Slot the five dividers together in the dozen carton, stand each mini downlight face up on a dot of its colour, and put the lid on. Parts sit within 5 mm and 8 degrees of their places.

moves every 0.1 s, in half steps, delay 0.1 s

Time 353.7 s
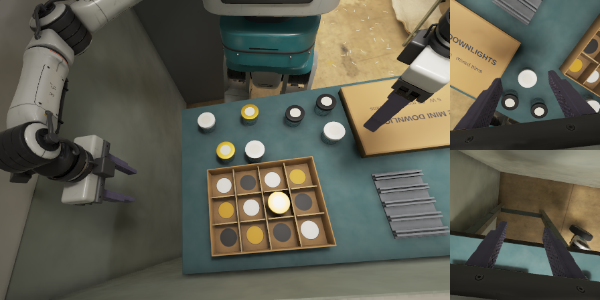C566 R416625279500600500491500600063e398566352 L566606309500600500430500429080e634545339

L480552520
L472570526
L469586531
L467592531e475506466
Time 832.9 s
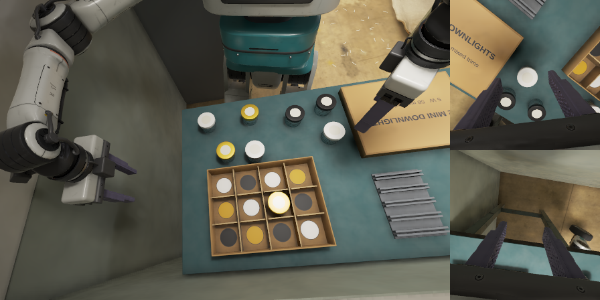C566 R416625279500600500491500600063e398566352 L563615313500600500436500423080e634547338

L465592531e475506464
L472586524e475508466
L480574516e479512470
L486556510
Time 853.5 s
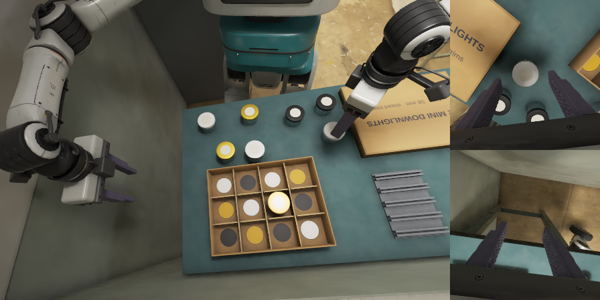C566 R416625279500600500491500600063e398566352 L557632318501600500436501423080e628547331

L494538504
L498520502
hold
hold
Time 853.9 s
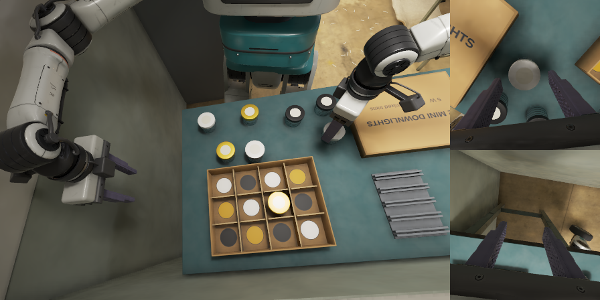C566 R416625279500600500491500600063e398566351 L555641320500600500436500423080e626550327

hold
L506484496
L512466490
L518446484
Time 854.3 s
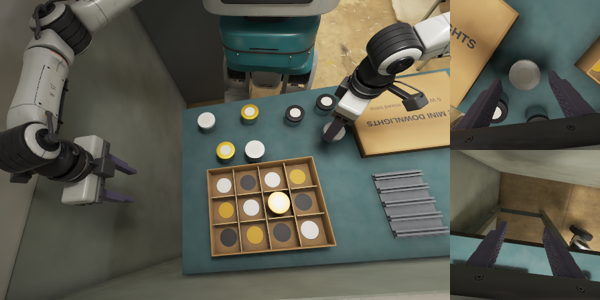C566 R416625279500600500491500600063e398566352 L556639319500600500436500423080e627550328

L524430482
L528414476
L532406473
L530412475
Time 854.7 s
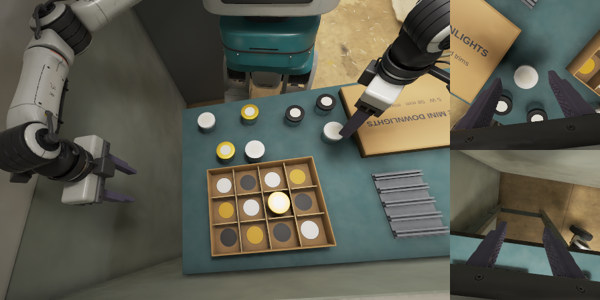C566 R416625279500600500491500600063e398566352 L561622315500600500436500423080e632549335

L526426480
L518444484
L512464490
L506482496
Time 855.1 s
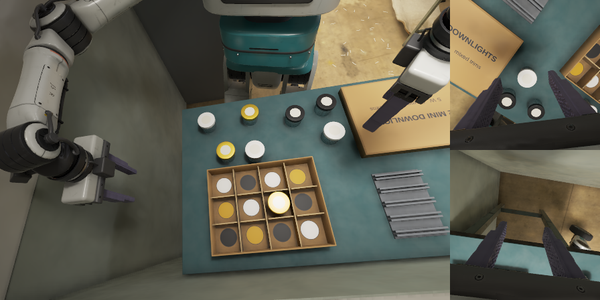C566 R416625279500600500491500600063e398566352 L566607311500600500436500423080e635547340

hold
hold
hold
L494516504e498494500
L486534510
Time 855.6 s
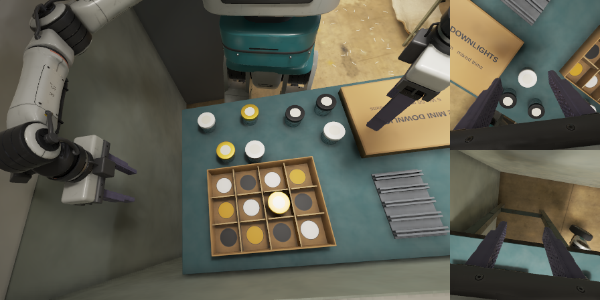C566 R416625279500600500491500600063e398566352 L566606310500600500436500423080e635547340

L478554518
L470570525
L466584529
L464592529
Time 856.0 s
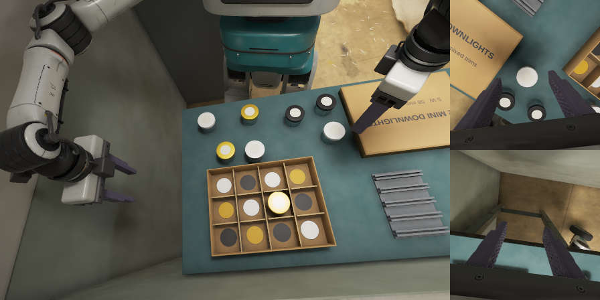C566 R416625279500600500491500600063e398566352 L562617314501600500436500423080e633547337

L470586525e475510464
L480574518e480508472
L488556510
L494538506
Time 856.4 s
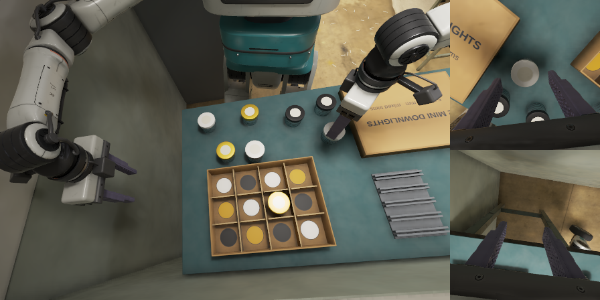C566 R416625279500600500491500600063e398566351 L556635319501600500436500423080e627549329

L498520502
L500506500
hold
hold
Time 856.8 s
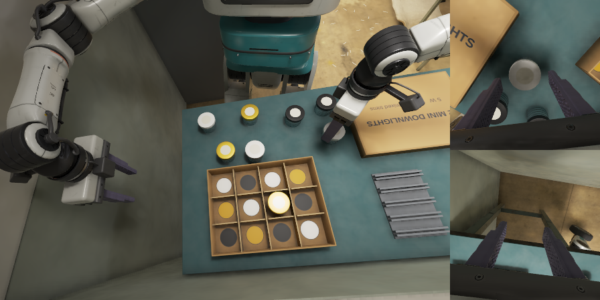C566 R416625279500600500491500600063e398566351 L555641320500600500436500423080e626551327

hold
L504484496
L510468490
L518448486
L524430480
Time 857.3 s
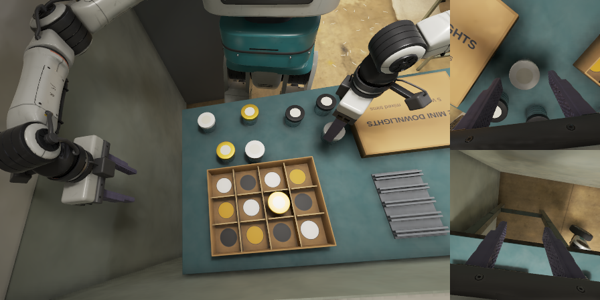C566 R416625279500600500491500600063e398566351 L556637319500600500436500423080e628551329

L530414475
L532406473e523484536
L530412475e514482528
L526424480e510486520
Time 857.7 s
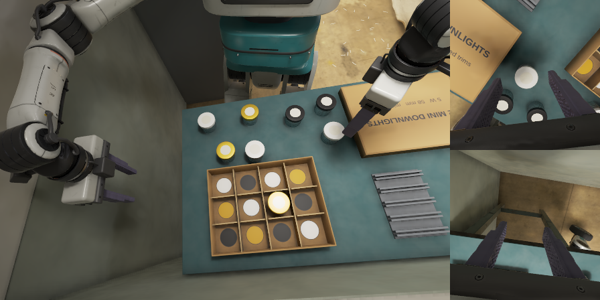C566 R416625279500600500491500600063e398566351 L562619314500600500436500423080e634548337

L520446486
L512464490
L506482494
hold
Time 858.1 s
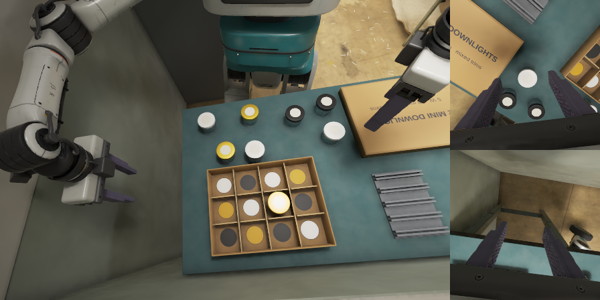C566 R416625279500600500491500600063e398566352 L566606311500600500436500423080e635546340

hold
hold
L492516506
L486534512
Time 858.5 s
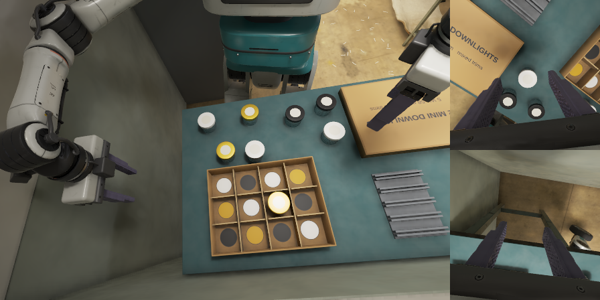C566 R416625279500600500491500600063e398566352 L566606310500600500436500423080e635546340

L478554518
L470570525
L466584529e482504472
L464592529e475504464
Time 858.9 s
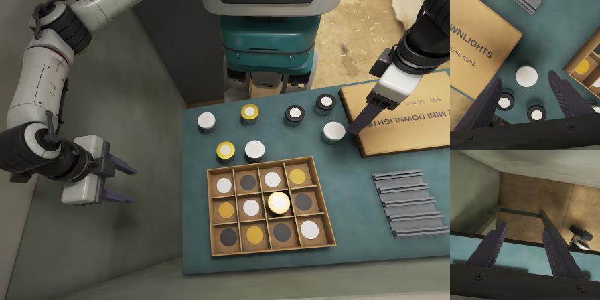C566 R416625279500600500491500600063e398566352 L561619315501600500436500423080e633547337

L470586525e475510464
L478574518e477514468
L488556510e486514478
L494538504
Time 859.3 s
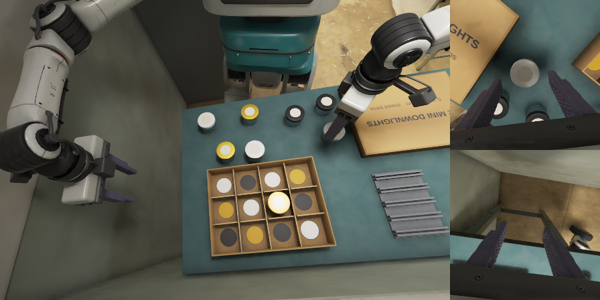C566 R416625279500600500491500600063e398566351 L555637320501600500436501423080e627549329

L498520502
L500506500
hold
hold
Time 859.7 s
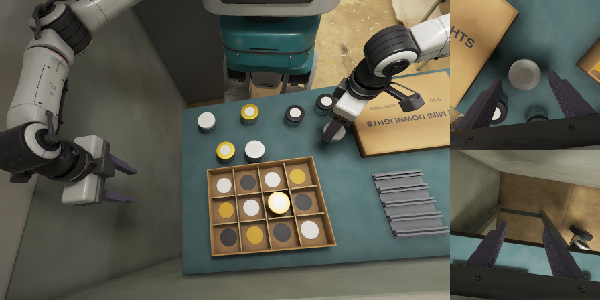C566 R416625279500600500491500600063e398566351 L555641320500600500436500423080e626551327

hold
L504484496
L510466492
L518448486
L524430480
